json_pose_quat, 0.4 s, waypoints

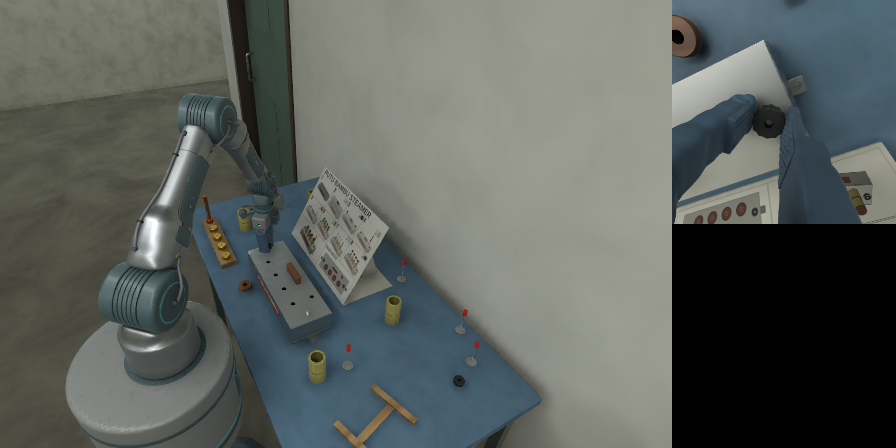R 417 413 90, 0 0 -100, 64 76 0, 27. Base. Camera 87 -681 1009, 38 70 -60, 88 -47 1
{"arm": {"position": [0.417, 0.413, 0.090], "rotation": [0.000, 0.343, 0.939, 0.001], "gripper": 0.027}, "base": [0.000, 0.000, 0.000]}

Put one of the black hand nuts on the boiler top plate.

{"arm": {"position": [0.423, 0.401, 0.087], "rotation": [0.001, 0.722, 0.692, 0.001], "gripper": 0.000}}
